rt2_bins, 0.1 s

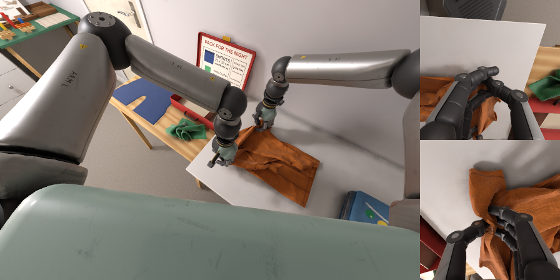R 584 -185 54, -1 -1 -100, -75 -66 2, 4, tips 0 -7 142, 23 5 143, 0 15 146, -23 8 144. L 368 -15 92, 0 -2 -100, 51 86 -1, 0, tips 0 -2 141, 23 6 141, 0 -15 149, -23 6 142. Base. Camera 123 7 651, 50 6 -86, 12 -99 0

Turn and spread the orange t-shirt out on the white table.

0 127 126 138 128 128 128 255 128 128 128 128 128 128 128 128 128 128 128 128 127 127 137 128 128 125 255 128 128 128 128 128 128 128 128 128 128 128 128 128 128 128
